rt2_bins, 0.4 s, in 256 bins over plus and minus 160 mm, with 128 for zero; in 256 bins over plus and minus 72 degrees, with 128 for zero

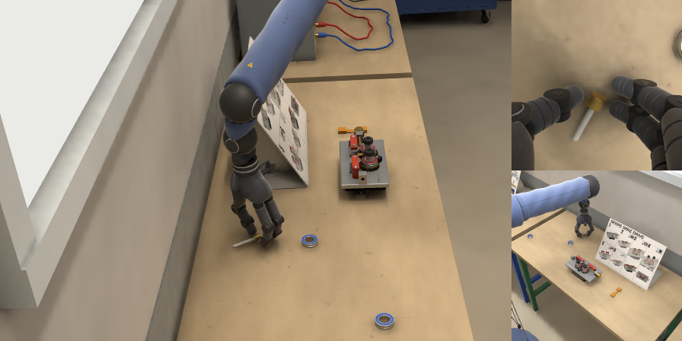R 864 -97 24, -8 -2 -100, -67 74 4, 29, tips 0 -26 176, 15 25 178, -15 25 179. Base. Camera 829 1416 1124, 2 -85 -52, -100 3 -8

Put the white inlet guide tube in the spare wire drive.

0 127 129 126 127 129 127 228 128 135 126 128 122 127 128 121 127 128 128 128
